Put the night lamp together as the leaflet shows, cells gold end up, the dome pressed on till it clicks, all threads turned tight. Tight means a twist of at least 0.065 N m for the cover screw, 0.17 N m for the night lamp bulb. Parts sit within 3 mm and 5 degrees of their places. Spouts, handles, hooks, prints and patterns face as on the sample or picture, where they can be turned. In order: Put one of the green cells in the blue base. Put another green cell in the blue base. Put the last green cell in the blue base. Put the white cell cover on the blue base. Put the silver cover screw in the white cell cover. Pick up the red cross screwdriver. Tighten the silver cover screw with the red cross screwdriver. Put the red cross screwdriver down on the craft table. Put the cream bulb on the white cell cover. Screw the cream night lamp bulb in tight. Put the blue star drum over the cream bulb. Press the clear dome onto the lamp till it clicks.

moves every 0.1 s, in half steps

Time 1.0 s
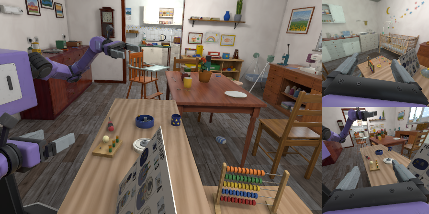C522 R431576373526515595596491475094e350516313 L468529485584508446446520418094e366574553

hold
hold
R504498499500504500500
R514496496501510503500
R525494493503516503500e489510488
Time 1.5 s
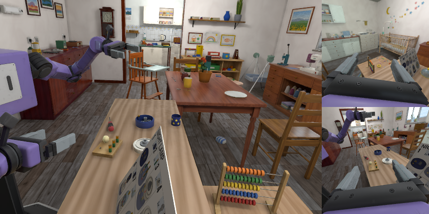C522 R432575373530515594595492471094e350516312 L468529485584508446446520418094e366574553

R535492490506524506500e483518480
R543490484508532507500e476522476
R548488475508538509500e472522475
R552486466509544511500e467526473
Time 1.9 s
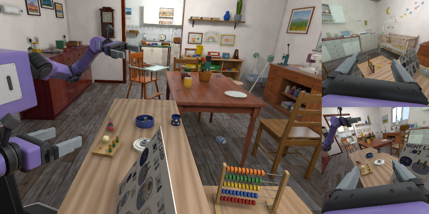C522 R440574369547513587588498452094e346520309 L468529485584508446446520418094e366574553

R556484455510548514500e461532469
R556486442511554518500e457534470
R552488428511558520500e453534471
R545490416512560523500e446536471
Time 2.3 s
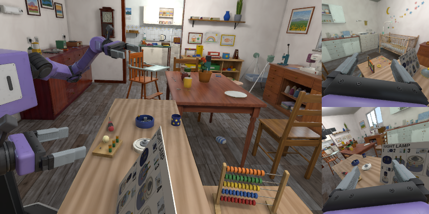C522 R450571358573514567566511426094e339525303 L468529485584508446446520418094e366574553

R535492402513562527500e442540471
R519496391514564529500e437546472
R503502382515566532500
R485508378517564534500
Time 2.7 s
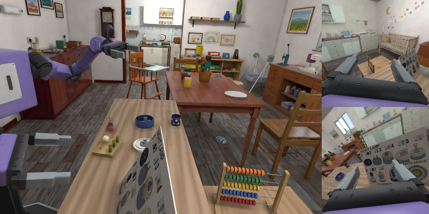C522 R454571338590525536528528408094e328533298 L468529485584508446446520418094e366573553

R469514377518562537500e433546486
R452516378518560537500e430542491
R436520382518558537500e430540495
R424520393518556537500e434536498
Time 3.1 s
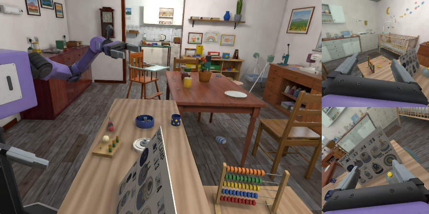C522 R444574316590544505486541410094e315541296 L468529485584508446446520418094e366574553

R414522404518552537500e441536501
R409522415518548535500
R407522429519544533500
R409520442518540529500
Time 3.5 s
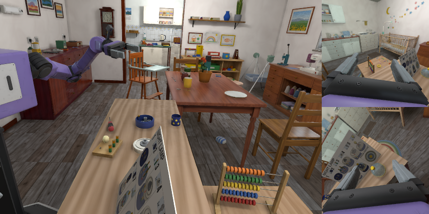C522 R430577303579561488455544422094e304547297 L468529485584508446446520418094e366574553

R414518454517534526500
R423514464516530524500
R437510474513524519500
R451508483510518516500
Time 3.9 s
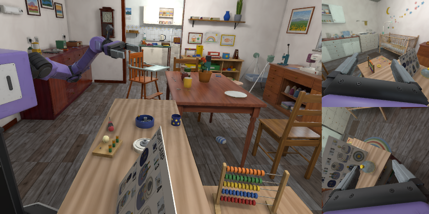C522 R414580295565574481433543439094e296551299 L468529485584508446446520418094e366574553

R466506489507512511500
R481504494
R492502498
hold
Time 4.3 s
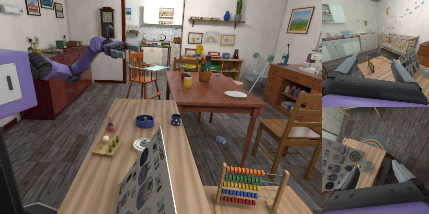C522 R410581294561576480429542443094e294553300 L468529485584508446446520418094e366574553

hold
R484504503498502512500
R468508509499504523500
R456510514499504531500
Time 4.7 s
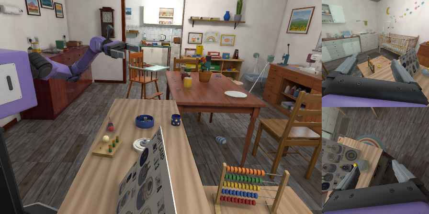C522 R407582295554581479425535444094e295552299 L468529485584508446446520418094e366574553

R452510514500504534500
R452510512499504535500
R452510512498504533500
R455510511499504531500
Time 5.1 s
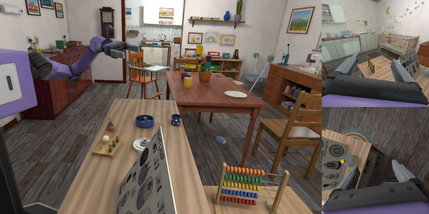C522 R398584297536591477418518446094e297551299 L468529485584508446446520418094e366574553

R461508511500504527500
R475504507500502519500
R488502505499502510500
hold
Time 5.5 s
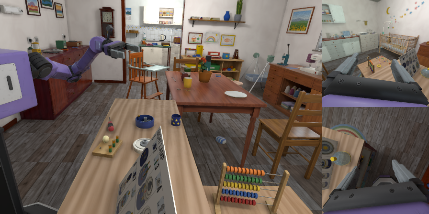C522 R394584298525594476416509447094e298549298 L468529485584508446446520418094e366574553

R500500500
hold
hold
B500500504
B500500510
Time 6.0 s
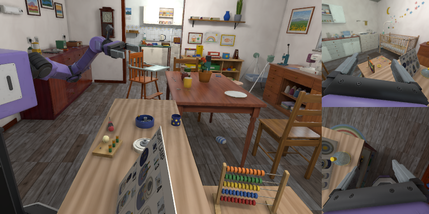C522 R394584299525594476416509447094e299549298 L467529486584508447446520418094e365574553

B500500518
B500500526
R501500503 L499500502 B500500533
B500500540
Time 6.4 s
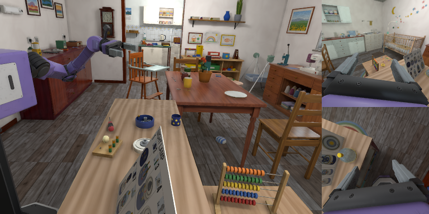C522 R403584304527594478420509441094e309549297 L464529496588508453452520414094e357574556

L499500502 B500500546
L499500502 B500500553
R502498501 B500500558
B500500564
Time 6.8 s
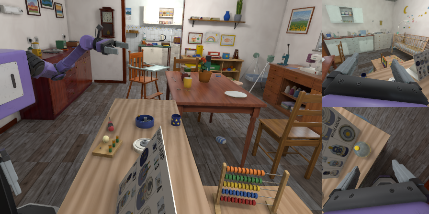C522 R425584321530594483431509428094e330549297 L450529520595508469468520407094e337574560

R501498503500498500500 L497500501 B500500568
L497500501 B500500573
R500500500 B500500576
R500500500 B500500579
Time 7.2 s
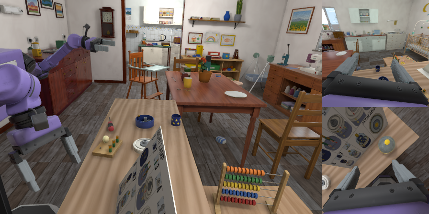C522 R447584347533594490449509414094e358549302 L428529546599508490489520403094e310574561

L499500502 B500500582
B500500584
B500500585
B500500585
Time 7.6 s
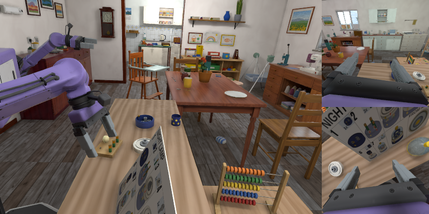C522 R464584381535594499472509404094e389549315 L396529570599508515513520403094e278574554

B500500586
B500500585
B500500583
B500500581
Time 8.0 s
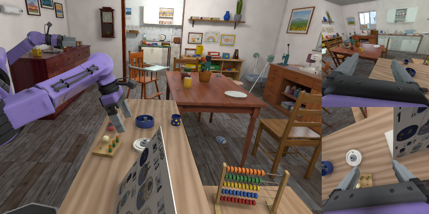C522 R472584418534594507497509400094e416549336 L360529584592508539537520409094e249574540

B500500578
B500500575
B500500571
B500500566
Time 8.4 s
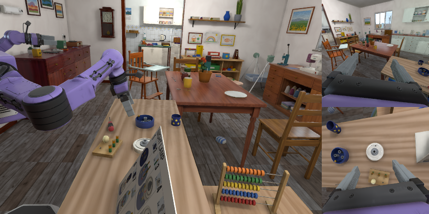C522 R472584452531594514519509402094e436549360 L325529589581508558556520419094e227574521

B500500561
R501500498 L503500499 B500500555
B500500549
B500500543
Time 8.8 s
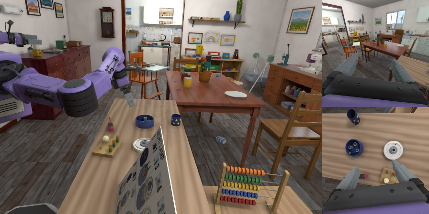C522 R467584473529594519533509406094e446549381 L303529588572508569567520428094e213574505

R501500498 B500500536
B500500529
L502498501 B500500522
R501500498 B500500515
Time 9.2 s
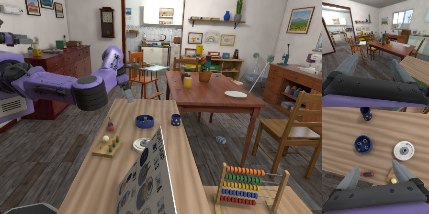C522 R463584486527594521541509409094e450549392 L289529586565508575573520435094e207574495

R501500496500502500500 L504500501 B500500507
B505500501
L503500499 B516500499
B530500499
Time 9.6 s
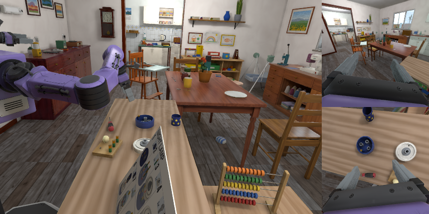C522 R463584489527594522541509409094e452549396 L288528587564507576574520436094e208574496

B542500500
B552500500
B559500500
B562500500
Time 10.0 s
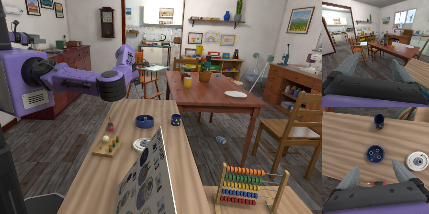C522 R473584509527594522541509409094e461549415 L298529607564508576574520436094e217574515

B561500500
B556500500
B548500500
R499498497 B537500500
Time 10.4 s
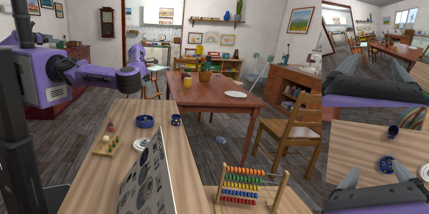C522 R485585533527594521541508409094e471549437 L310529631564508576574520436094e227574536

B524500500
B511500499
B502500495
B499500488
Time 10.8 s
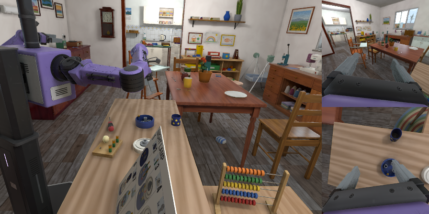C522 R487584535527594521541509409094e474549442 L313529635565508576573520435094e231574543

B499500478
B500500468
R502502501 L505502504 B500500460
L504500501 B500500453
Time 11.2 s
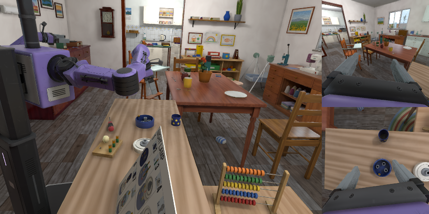C522 R492585521529594518531509405094e470549431 L328529637572508569567520428094e236574552

R499498496 B500500445
B500500438
R501500498 B500500433
L502500501 B500500428
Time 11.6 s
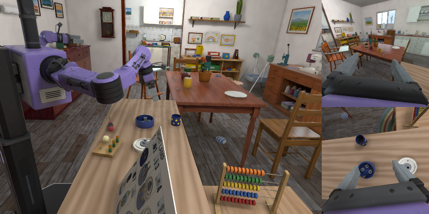C522 R496584492532594513513509401094e459549409 L358529637584508554552520417094e250573570

R501500498 L503500499 B500500424
B500500420
L501498498 B500500418
B500500416
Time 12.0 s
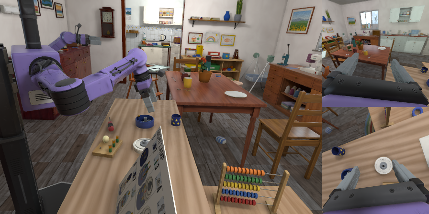C522 R495584455534594505489509401094e439549384 L395529629594508533531520407094e274573590

B500500417
B500500417
B500500419
B500500422
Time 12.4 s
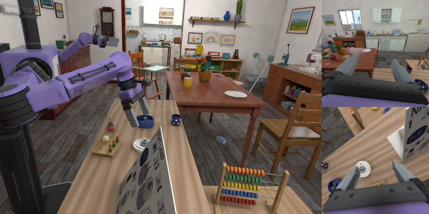C522 R486584424535594497468509406094e412549363 L425529615599508512510520402094e303573604

B500500426
R500500500 B500500430
B500500436
B500500443
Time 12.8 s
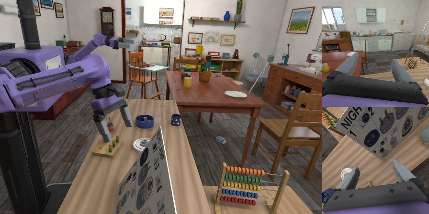C522 R469584392533594489448509415094e386549352 L454529593599508489487520403094e329573609

L497500501 B500500450
R499500502 B500500457
R501500503 B500500465
L499500502 B500500474
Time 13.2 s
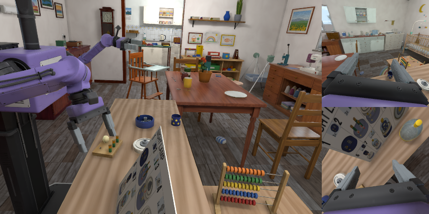C522 R458584379532594486438509422094e369549347 L465528580597508478477520405094e346573610

B500500484
R501500503 L499500504 B500500493
hold
hold
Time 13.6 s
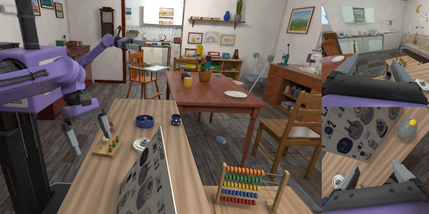C522 R455585376531594485436509424094e365549347 L468529576596508475474520406094e350574610

hold
hold
L498508474504500508460
L493518448506502514460
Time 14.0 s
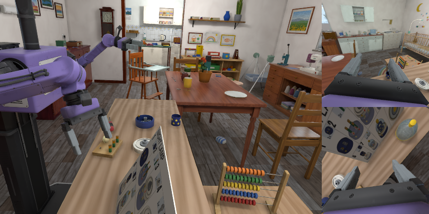C522 R455585376531594485436509424094e365549347 L468529574596510475473520406061e350573610

L489530415509504524460
L486538395512504529480
L486544385515504532500
L484546382515504534500
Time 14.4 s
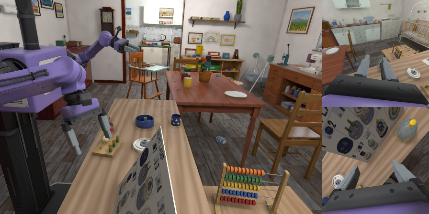C522 R455585376531594485436509424094e365549347 L466536555592529474467522408034e356564613

L484548384515506534500
L483550386513506533500
L483554386513508531500
L482556388513508531500
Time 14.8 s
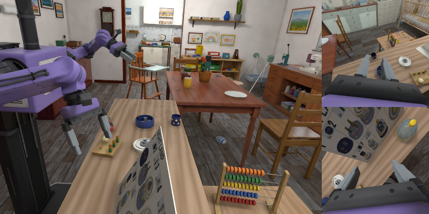C522 R455585376531594485436509424094e365549347 L463546534583550474459522411034e369545615

L480558389511508531500
L482560390511508533500
L481566392511508531500
L481568393509508530500
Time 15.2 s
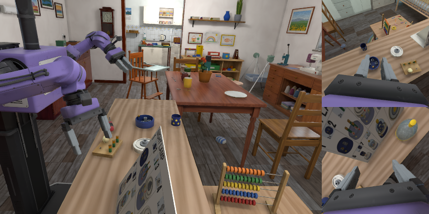C522 R455585376531594485436509424094e365549347 L459557514570567475451520415034e386525607

L482572396509510530500
L481574398508510530500
L482578402508510528500
L482580404507510525500
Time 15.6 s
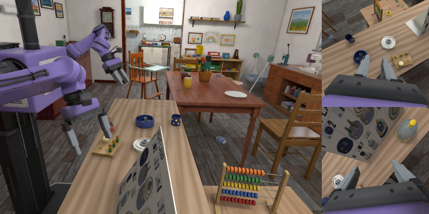C522 R455585376531594485436509424094e365549347 L456571495555580476444515419034e403514591

L482584409507510525500
L484586411507508525500
L485590414505508525500
L486592416505508525500
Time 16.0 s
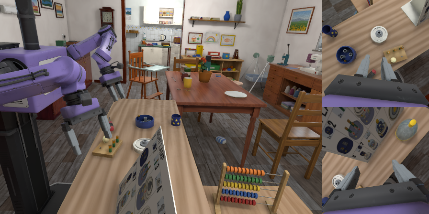C522 R455585376531594485436509424094e365549347 L453588479540589478438509422034e418514573

L485594420503508524500
L486596424504508522500
L488600431502508520500
L491602443502506515500
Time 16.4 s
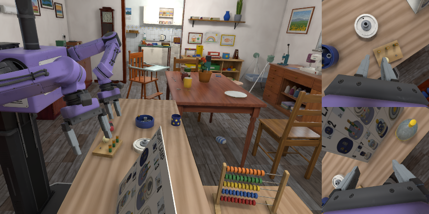C522 R455585376531594485436509424094e365549347 L450606465526594479434502425034e428523557

L495588463501504511500
L498566480
L502536494499502502500
L501516498
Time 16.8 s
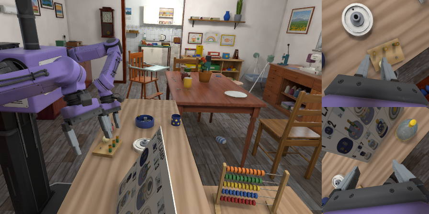C522 R455585376531594485436509424094e365549347 L450617461523595480432500426034e432531549

hold
L500500500
hold
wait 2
L512516495498500499494
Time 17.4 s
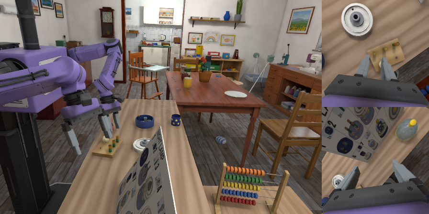C522 R455585376531594485436509424094e365549347 L450617461523595479432500426034e432531550

L522534490
L525548487
L518546489
L509530492
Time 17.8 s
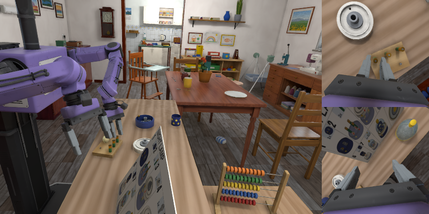C522 R455585376531594485436509424094e365549347 L454624459523595479432500426028e433536547

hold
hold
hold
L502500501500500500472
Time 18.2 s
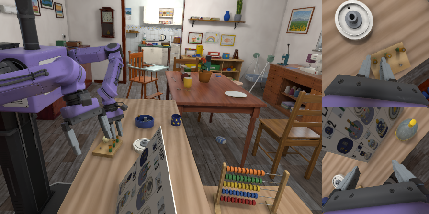C522 R455585376531594485436509424094e365549347 L454626459523595479432500426025e434537546

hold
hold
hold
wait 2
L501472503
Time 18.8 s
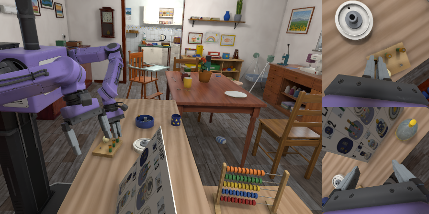C522 R455585376531594485436509424094e365549347 L454626459523595479432500426011e434537546

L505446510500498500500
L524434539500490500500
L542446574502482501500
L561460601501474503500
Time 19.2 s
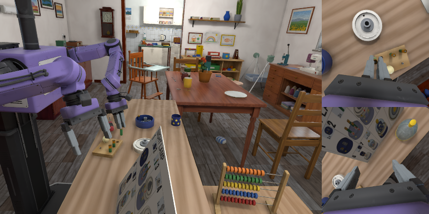C522 R455585376531594485436509424094e365549347 L459615467524595481438500422013e432532553

L566474611499472502500
L569482614500470500500
L568484613502470501500
L568484613502470501500
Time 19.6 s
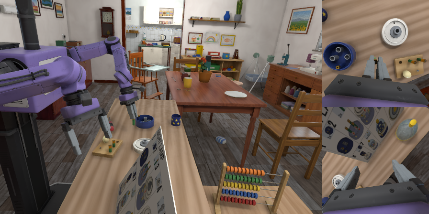C522 R455585376531594485436509424094e365549347 L470612486526595485452499412012e427530567

L568486613500470500500
L568488613501470498500
L566492611501472498500
L560504598501476498500
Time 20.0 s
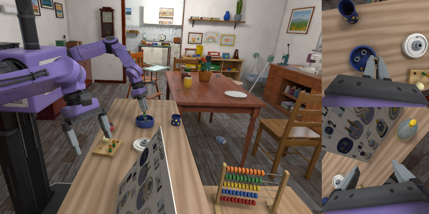C522 R455585376531594485436509424094e365549347 L484610509529595490471499404012e422530578

L549518578501480498500
L529536549
L512544521500494500500
L501536503500498500500
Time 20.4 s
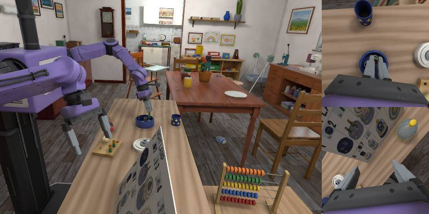C522 R455585376531594485436509424094e365549347 L489616517530595493478499403011e421533581

hold
L500504500
hold
hold
hold
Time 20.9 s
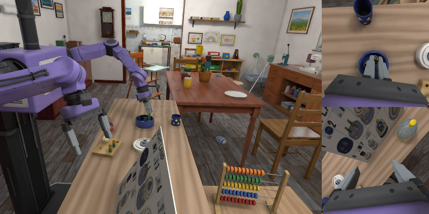C522 R455585376531594485436509424094e365549347 L489617517530595493478500402011e422534581

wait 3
L499502497
L499506496
L499508496
L499510497
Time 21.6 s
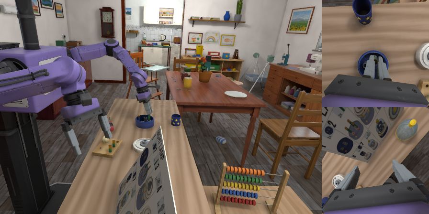C522 R455585376531594485436509424094e365549347 L489618516530595493478499402011e422535580

L498512499
L500514500
L500514500
L500514500
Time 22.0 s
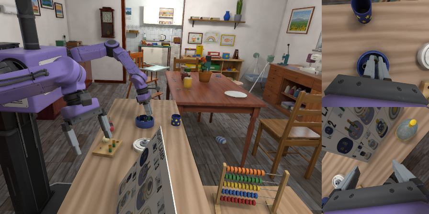C522 R455585376531594485436509424094e365549347 L489621516530595493478500402011e423536580

L498514499
L500512500
L500512500
L500512500
